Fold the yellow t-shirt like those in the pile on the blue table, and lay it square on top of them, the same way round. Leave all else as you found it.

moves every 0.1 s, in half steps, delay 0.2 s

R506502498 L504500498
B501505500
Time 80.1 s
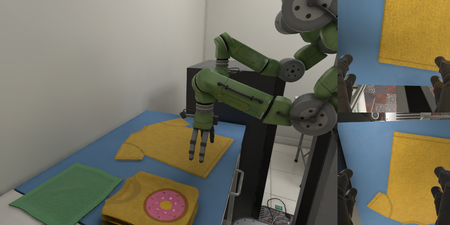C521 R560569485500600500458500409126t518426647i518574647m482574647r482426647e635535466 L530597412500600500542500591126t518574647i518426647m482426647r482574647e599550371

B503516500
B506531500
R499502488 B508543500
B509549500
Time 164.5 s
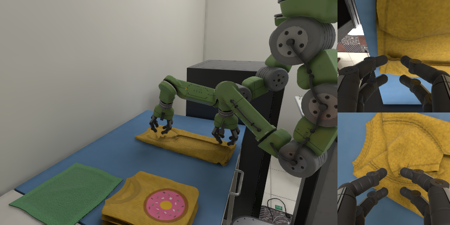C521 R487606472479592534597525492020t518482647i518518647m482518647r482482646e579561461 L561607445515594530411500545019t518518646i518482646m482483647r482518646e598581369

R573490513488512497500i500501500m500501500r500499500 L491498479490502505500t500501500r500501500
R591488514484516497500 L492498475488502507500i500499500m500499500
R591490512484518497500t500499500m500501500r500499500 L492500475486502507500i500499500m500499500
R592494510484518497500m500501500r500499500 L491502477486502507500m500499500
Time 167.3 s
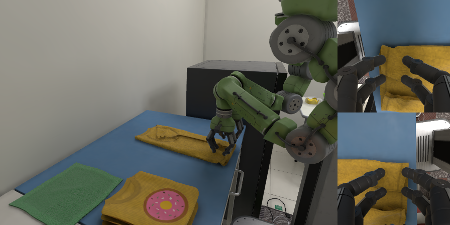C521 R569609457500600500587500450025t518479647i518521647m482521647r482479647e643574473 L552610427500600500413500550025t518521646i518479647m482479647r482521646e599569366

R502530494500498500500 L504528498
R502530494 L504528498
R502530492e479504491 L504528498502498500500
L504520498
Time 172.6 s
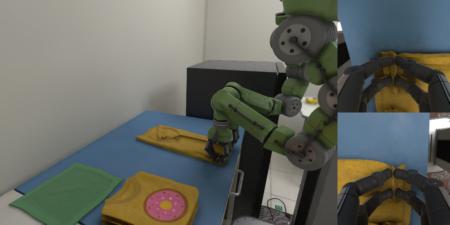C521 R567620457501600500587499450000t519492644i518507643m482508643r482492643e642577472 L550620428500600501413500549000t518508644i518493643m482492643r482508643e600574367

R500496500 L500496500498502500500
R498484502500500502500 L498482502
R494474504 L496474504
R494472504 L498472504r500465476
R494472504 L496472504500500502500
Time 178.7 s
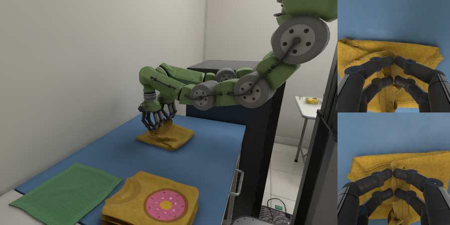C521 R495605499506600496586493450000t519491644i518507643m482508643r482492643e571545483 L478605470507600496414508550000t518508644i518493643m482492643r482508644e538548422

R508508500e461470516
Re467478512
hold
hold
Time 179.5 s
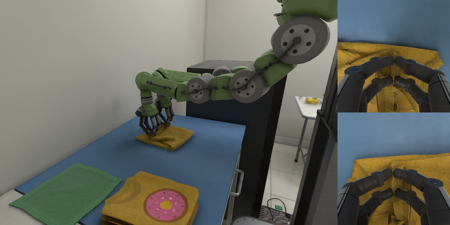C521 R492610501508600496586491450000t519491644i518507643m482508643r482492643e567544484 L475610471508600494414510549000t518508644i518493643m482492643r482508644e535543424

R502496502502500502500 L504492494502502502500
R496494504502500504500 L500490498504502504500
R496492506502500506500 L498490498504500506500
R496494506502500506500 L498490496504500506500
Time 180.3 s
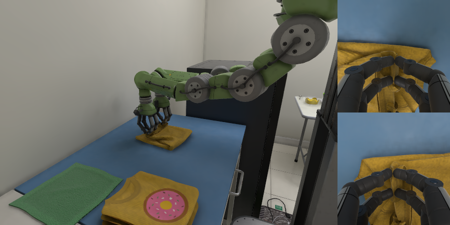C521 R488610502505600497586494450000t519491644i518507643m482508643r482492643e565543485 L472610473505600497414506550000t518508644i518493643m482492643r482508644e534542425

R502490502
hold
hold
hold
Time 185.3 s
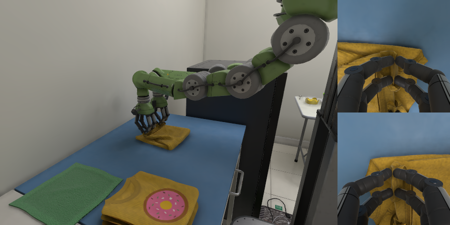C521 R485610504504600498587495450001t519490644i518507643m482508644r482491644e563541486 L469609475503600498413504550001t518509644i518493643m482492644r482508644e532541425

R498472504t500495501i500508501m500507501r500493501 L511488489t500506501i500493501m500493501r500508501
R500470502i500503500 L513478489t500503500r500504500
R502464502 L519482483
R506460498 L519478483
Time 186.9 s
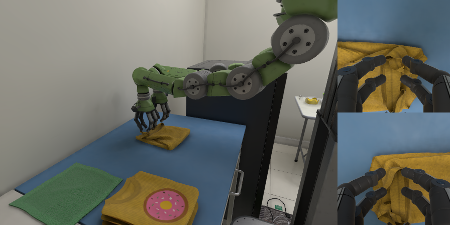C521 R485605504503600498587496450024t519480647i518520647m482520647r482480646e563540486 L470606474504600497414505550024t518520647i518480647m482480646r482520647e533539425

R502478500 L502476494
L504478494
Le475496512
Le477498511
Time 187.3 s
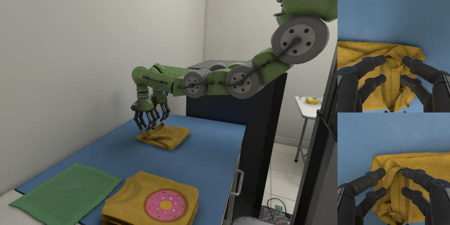C521 R485604504503600498587496450024t519480647i518520647m482520647r482480646e563540486 L469604474505600497414505550024t518520647i518480647m482480646r482520647e532538426

Le477500511
Re467468512 L500464500505500508500e475454514
hold
Rt500499500i500501500m500501500r500499500 Lt500501500i500499500m500499500r500502500
R512494493502500504500t500496500i500504500m500504500r500496500 L512492497t500504500i500496500m500496500r500504500
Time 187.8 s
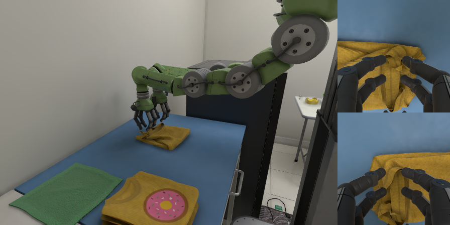C521 R485605504504600498587496450024t519480647i518520647m482520647r482480646e563540486 L469603475504600498413504550024t518520647i518480647m482480646r482520647e532538426

R519508483t500499500i500501500m500501500r500499500 L522504497504500506500t500501500i500499500m500499500r500502500
R519514481504500506500t500495500i500506500m500505500r500495500 L526512498t500505500i500494500m500495500r500506500
R517512483t500499500i500501500m500501500r500499500 L522514495504502506500t500501500i500499500m500499500r500501500
R513514491504498504500t500494500i500506500m500506500r500494500 L514514495504502506500t500506500i500494500m500494500r500506500
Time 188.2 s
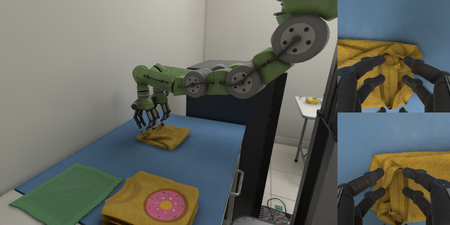C521 R485605503502600498586497450028t519478647i518522647m482522647r482478647e565542485 L469604476502600499413502550029t518523647i518478647m482477647r482522647e534539425

R508522497t500499500i500501500m500501500r500499500 L508520495t500501500i500499500m500499500r500501500
R504524502t500494500i500506500m500506500r500494500 L502522496t500506500i500494500m500494500r500506500
R500520504t500495500i500505500m500506500r500494500 L500518496500500502500t500505500i500495500m500495500r500505500
R500518506502500502500i500505500m500505500r500495500 L500514496502500502500m500495500
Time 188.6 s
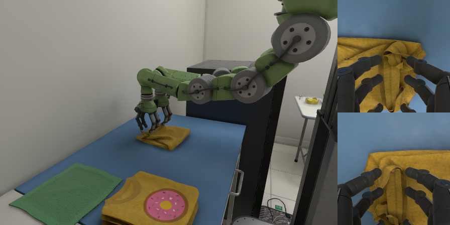C521 R486608501499600500587501450037t519473647i518527647m482527647r482474647e567546483 L471607477498600501414498550038t518527647i518473647m482473647r482527647e536544424

R498512506504500506500 L498510496502500504500
R498506506504500506500 L496506498504500506500
R496502508504500506500 L498502498503500508500
R496502508505500508500 L498498498505500508500
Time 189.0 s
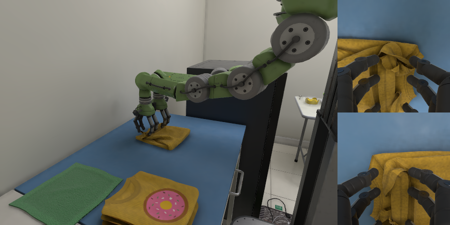C521 R483613503498600501587503450047t519468647i518532647m482532647r482468647e565546484 L468611478497600502414497550047t518532647i518469647m482468647r482531647e534542426

R493500510505500508500 L496496498505500508500
R494500508505500508500 L494496498505500510500
R494496508505500510500 L496496498505500510500e477470515
R496498508507500512500 L498496498505502512500
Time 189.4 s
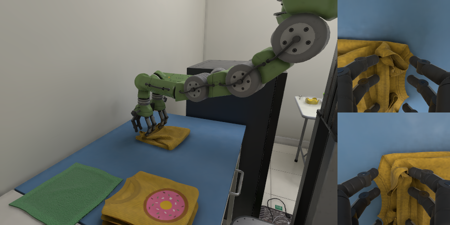C521 R479614505493600504586508450047t519468647i518532647m482532647r482468647e564546484 L464612481492600505414491550047t518532647i518468647m482468647r482532647e533542426

R496498508507500512500 L496496498505502512500
R494498508507498512500 L494496498507500512500
R494500508507498510500 L496498498507500512500
R498500506505500508500 L502498496
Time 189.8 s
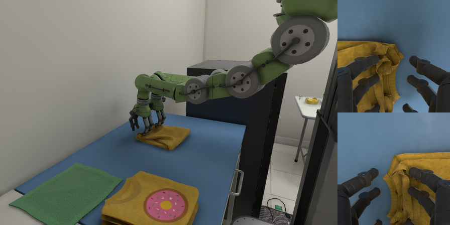C521 R474613508484598509585518451047t519468647i518532647m482532647r482468647e565548484 L459612484484598509415481549047t518532647i518468647m482468647r482532647e534545426

L506496492502500504500
hold
L515496487
hold
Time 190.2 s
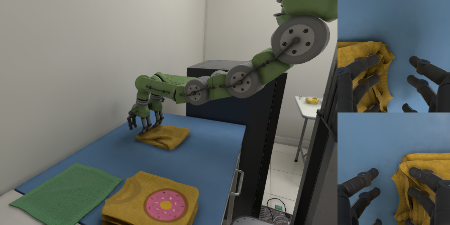C521 R472613509480597511584523451047t519468647i518532647m482532647r482468647e565549484 L457612485479597512416476548047t518532647i518468647m482468647r482532647e534545426

hold
hold
L515500487
L517504485
R512500497 L517504485
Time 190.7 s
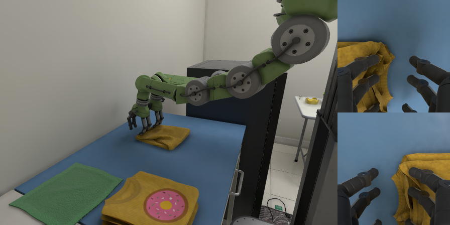C521 R472613509480597511584523451047t519468647i518532647m482532647r482468647e565549484 L457612485479597512416476548047t518532647i518468647m482468647r482532647e534546426

L517502487
hold
hold
R512498499
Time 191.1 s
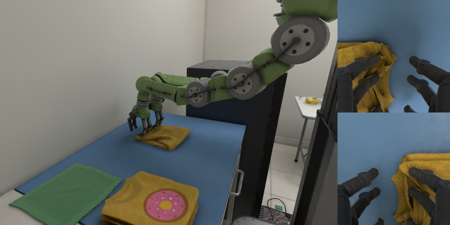C521 R472614509480597511584523451047t519468647i518532647m482532647r482468647e565549484 L457614484479597512416476548047t518532647i518468647m482468647r482532647e535547425

hold
hold
hold
hold
hold
L513496489
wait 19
R508502500504500504500 L506498492502502504500
R502504504506500506500 L500502496503500508500
R498506506505498508500 L498502496505500508500
R496502506505498510500 L498500498505500508500
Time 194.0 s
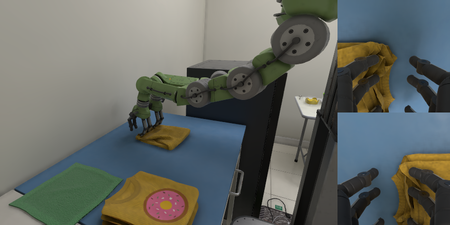C521 R471614510478597513584525452047t519468647i518532647m482532647r482468647e566550484 L457614484478597513416474549047t518532647i518468647m482468647r482532647e535548425

R498502506505500510500 L496500498505500508500
R494498508507500508500 L496496500505500510500
R494498508507500508500 L496496498503502510500
R496498506505500508500 L498498498503502510500
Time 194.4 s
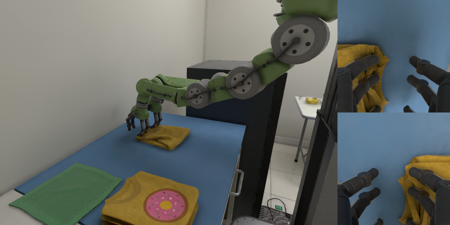C521 R469615512473595515582532453048t519468647i518532647m482532647r482468647e566551483 L454615486473595516418469547048t518532647i518468647m482468647r482532647e535548425

R502500504503500508500 L502494496505500508500
R504496502504500506500 L508494493504500506500
R508492500 L511488491
R508484499 L511484489
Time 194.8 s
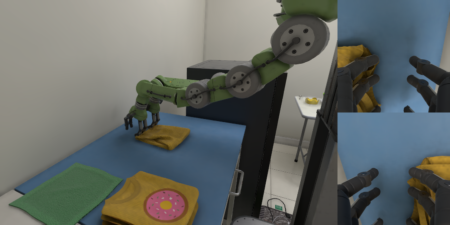C521 R465615513467593519580538454048t519468647i518532647m482532647r482468647e566552483 L450615488467593519420462546048t518532647i518468647m482468647r482532647e535549425

R510480499 L511480489
R510478499 L511476491
R510474499 L511472491
R510474497 L513470491
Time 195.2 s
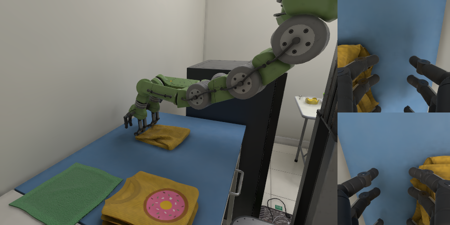C521 R465612514466592520580539454048t519468647i518532647m482532647r482468647e566552483 L450612488466592520420461546048t518532647i518468647m482468647r482532647e536549425

R510482497 L511480491
hold
hold
hold
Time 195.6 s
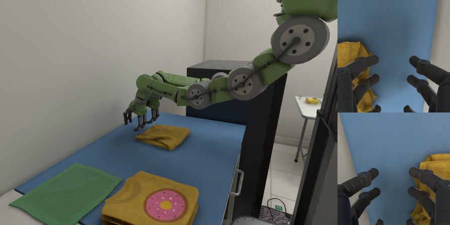C521 R465608514466592520580539454048t519468647i518532647m482532647r482468647e566551483 L450608488466592520420461546048t518532647i518468647m482468647r482532647e536549424

hold
hold
R524492501498498498500i500499500m500499500 L519488489496510500500t500503500i500497500m500497500r500503500
R540486504496498494500t500501500r500501500 L525480490492518498500t500502500m500498500
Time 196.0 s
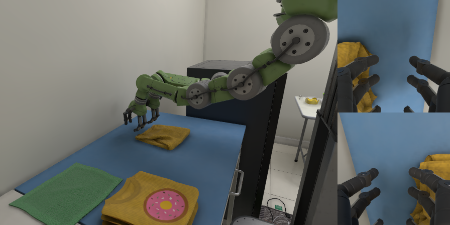C521 R465608514466592520580539454048t519468647i518532647m482532647r482468647e566551483 L450608488466592520420461546048t518532647i518468647m482468647r482532647e536548425

R548482507497500492500 L529478490490522497500t500505500i500494500m500495500r500506500
R548484507495500490500 L529478490490524497500t500502500i500497500m500498500r500503500
R548486507495498490500i500499500m500499500r500501500 L529482488488524495500t500506500i500494500m500494500r500506500
R546486507495498490500t500501500 L527482488488522495500t500502500i500498500m500497500r500502500
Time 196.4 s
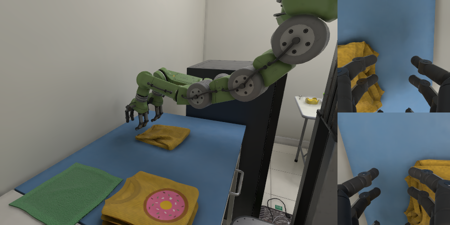C521 R471605515470594517582535454046t519469647i518531647m482531647r482469647e569553484 L453605488470593519426465557055t518536647i518464647m482465647r482536647e536548424

R546488505497500490500i500499500m500499500r500501500 L527484490490522495500t500507500i500493500m500493500r500507500
R546486503497500492500 L527484490490522495500t500502500i500498500m500497500r500503500
R548488503495500492500t500501500i500498500m500499500r500501500 L529486490490522495500t500507500i500493500m500493500r500507500
R546490503495498490500i500499500 L531488490488524497500t500502500i500497500m500497500r500503500
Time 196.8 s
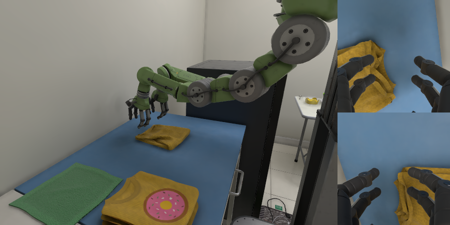C521 R480603517476596514584527453045t519470647i518531647m482530647r482469647e572554485 L457601487476596516436472571066t518541647i518459647m482459647r482541647e536547425

R546492501495498490500t500505499i500494499m500494499r500506499 L531492488488524497500t500507500i500493500m500493500r500507500
R546494499497500490500t500501500i500498500m500498500r500502500 L531492490488522495500t500503500i500497500m500497500r500503500
R546496499497500490500 L529494490490522495500t500507500i500493500m500493500r500507500
R544498499495498490500t500499500 L529496490490524495500t500502500i500497500m500497500r500503500
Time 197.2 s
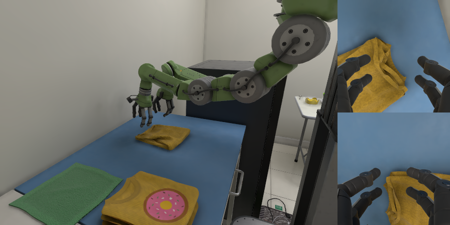C521 R489600517482598510586520453038t519473646i518527646m482527646r482473646e576554486 L462599486481597513448479583077t518547647i518454647m482453647r482547647e537545425

R546500497495498492500i500501500 L529500488490526497500t500506500i500493500m500493500r500507500
R546502495496498494500 L529498490492528498500t500502500i500498500m500498500r500502500
R546500495498498494500 L531500490494528498500t500506500i500494500m500494500r500506500
R546500495 L533500488494528498500t500501500i500498500m500498500r500502500
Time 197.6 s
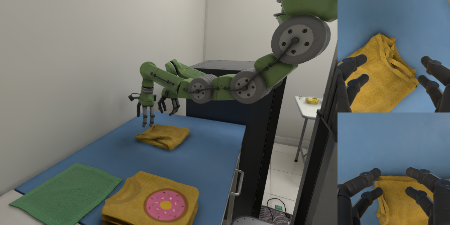C521 R497600517487599506587514453039t519472646i518528647m482528647r482472647e580555487 L466599485485599509463486592089t518553647i518448647m482447647r482553647e538544426

R546502495498498496500 L531500490496530498500t500506500i500494500m500494500r500506500
R547502493498498496500i500499500m500499500r500501500 L531502492496530496500t500502500i500498500m500498500r500502500
R545500493498498494500t500501500 L531504492494530496500t500506499i500494499m500494499r500506499
R547502493498498494500 L531504490494530498500t500502499i500498499m500498499r500502499
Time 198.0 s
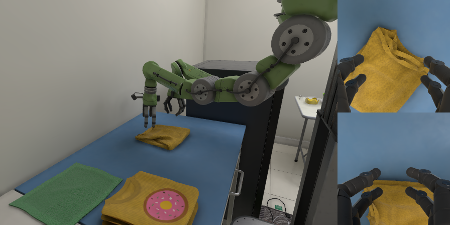C521 R506600516490599505588511454040t519472646i518528647m482528647r482472647e586557486 L472598484489599509483490598098t518557647i518443647m482443647r482557647e540545425

R547502493498498496500 L531504490494530498500t500506500i500494500m500494500r500506500
R547502493498498496500i500499500m500499500r500501500 L533504490494530498500t500501500i500499500m500499500r500501500
R547502491498498496500 L533504492494530498500t500505500i500494500m500494500r500506500
R547502491498498494500 L533506492496530496500t500501500i500499500m500499500r500501500
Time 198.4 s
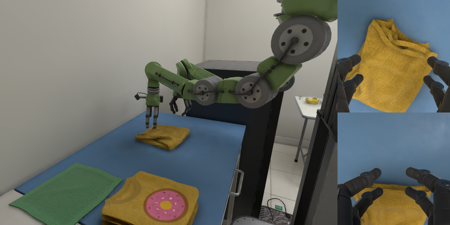C521 R514600515493600504589508455038t519473646i518527647m482527647r482473647e592559485 L477599484493600506504494600109t518563646i518438647m482438647r482562647e542545425

R547502489496496494500 L531506492496530496500t500506500i500494500m500494500r500506500
R547502489 L533510492494530496500t500501500i500499500m500499500r500501500
R547502489498498496500t500501500 L533510492494530498500t500506500i500494500m500494500r500506500
R547502489498498496500 L533510492494530498500t500501500i500499500m500499500r500501500
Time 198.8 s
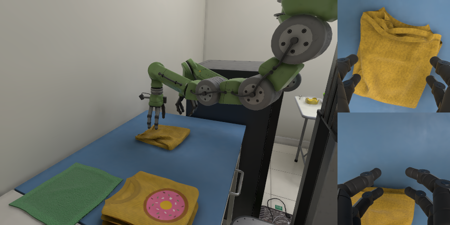C521 R523600514496600502590504457037t519473646i518527647m482526647r482474647e598559483 L483600483497600504525497597118t518567646i518433647m482433647r482567647e544546424

R547502487498498494500 L533514492494530498500t500506500i500494500m500494500r500506500
R543502487498498496500 L530512494496528498500
R529500490 L522508493498518498500
hold
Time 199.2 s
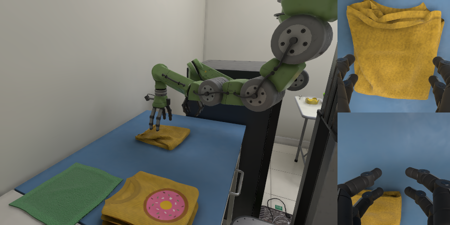C521 R532600512499600501591501458037t519474646i518527647m482526647r482474647e605560481 L488603483499600501546500589126t518572646i518428647m482428646r482572647e547546425

R504502496500500498500
hold
hold
L506508496t500496500i500503500m500503500r500497500
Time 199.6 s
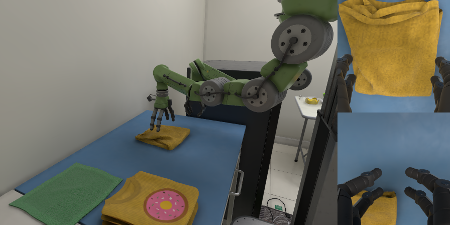C521 R534600511499600500591501458036t519474646i518527647m482526647r482474647e607560480 L490604483500600500550500586126t518574646i518426647m482426646r482574647e548547424

L508516499t500496501i500505502m500506502r500495502
L508520499t500485504i500522505m500522505r500478505
L506522496498498500500t500496500i500503500m500503500r500497500
L504522496i500498498m500499498r500502498
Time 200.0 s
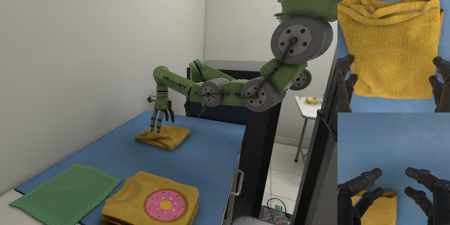C521 R534600511499600500591500458036t519474646i518527647m482526647r482474647e607560480 L490606483500600500550500586124t518570647i518430648m482431648r482570648e548547425

L506522494t500503498i500495497m500495497r500505497
L506520492t500499499m500500498
L506520492i500502499r500498499
L504518492t500492501i500509502m500509502r500491502
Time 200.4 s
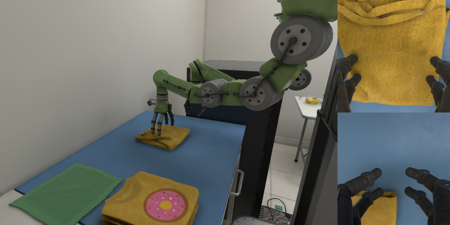C521 R534600511500600500591500458036t519474646i518527647m482526647r482474647e607560480 L490610484500600499549501587115t518566647i518434648m482435647r482566648e547548426

L504520492t500488502i500516503m500516503r500484503
L506520492t501500500i500500499m500501500r500500499
L506520494t500506499i500493498m500493498r500506498
L506512494m500490498
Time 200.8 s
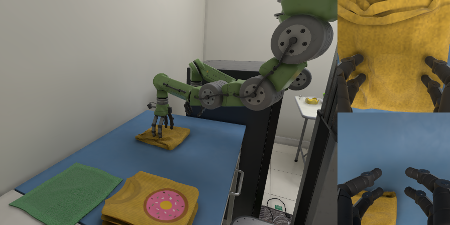C521 R534600511499600500591500458036t519474646i518527647m482526647r482474647e607560480 L490614484500600499549501587095t518556648i518445649m482446649r482555649e547550425

Lm500493498
Li500497499m500495499r500502499
Li500499499
hold
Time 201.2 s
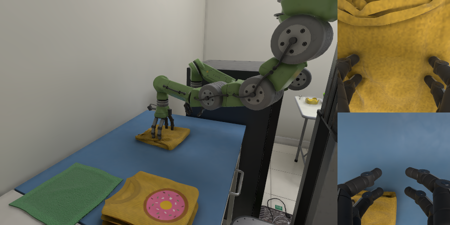C521 R534600511499600500591500458036t519474646i518527647m482526647r482474647e607560480 L490616484500600499549500587111t518564647i518436647m482436646r482563647e547551426

hold
L504502492m500500499
hold
L504500492m500501500
hold
Lm500501501
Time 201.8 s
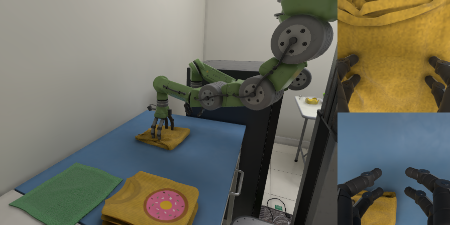C521 R534600511499600500591500458036t519474646i518527647m482526647r482474647e607560480 L490617484500600499549500587112t518564647i518436646m482434646r482564646e547551426

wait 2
Lm500501500
L506502492
Lm500501500
hold
L506502494
Li500500501
hold
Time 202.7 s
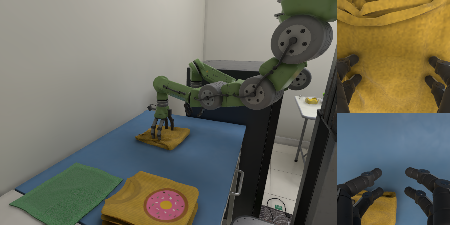C521 R534600511499600500591500458036t519474646i518527647m482526647r482474647e607560480 L490617484500600499549500587112t518564647i518436646m482436646r482564646e547551425

L504500492m500501501
L504502492i500501500
hold
hold
hold
